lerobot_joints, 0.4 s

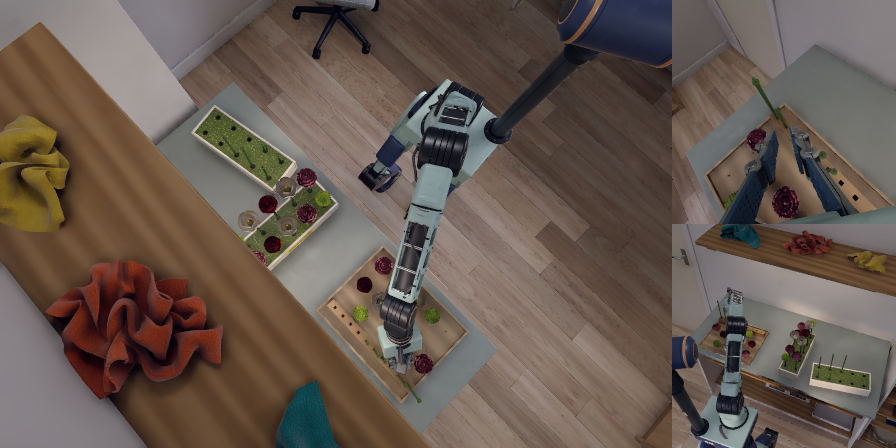R joints -10 42 17 73 12 38 -43, 678 343 206, 32 47 -82, 82 -57 0, 22. Torso joints 302. Base. Camera 647 80 1260, -13 -12 -98, -66 75 0
{"j1.pos": -10.3, "j2.pos": 42.0, "j3.pos": 17.5, "j4.pos": 73.0, "j5.pos": 12.3, "j6.pos": 37.7, "j7.pos": -42.7, "grip.pos": 16, "t1.pos": 302.2, "forward.pos": 0.0, "left.pos": 0.0, "turn_left.pos": 0.0}

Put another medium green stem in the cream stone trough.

{"j1.pos": -13.7, "j2.pos": 47.4, "j3.pos": 16.2, "j4.pos": 67.6, "j5.pos": 11.2, "j6.pos": 36.5, "j7.pos": -40.8, "grip.pos": 16, "t1.pos": 302.2, "forward.pos": 0.0, "left.pos": 0.0, "turn_left.pos": 0.0}
